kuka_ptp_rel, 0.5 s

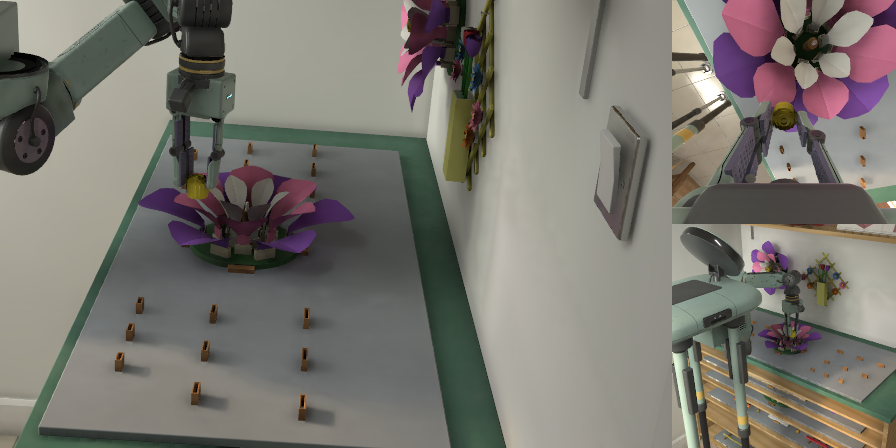R joints -60 112 59 128 -128 -98 -149, 521 -71 157, -1 0 -100, 95 -30 0, 31. Torso joints 574. Base. Camera 668 -1512 695, 4 92 -39, 100 -1 8

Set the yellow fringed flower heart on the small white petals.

PTP_REL {A1 -5.89, A2 -0.10, A3 5.55, A4 -8.27, A5 4.71, A6 -0.89, A7 -5.27}
GRIP(25.3)
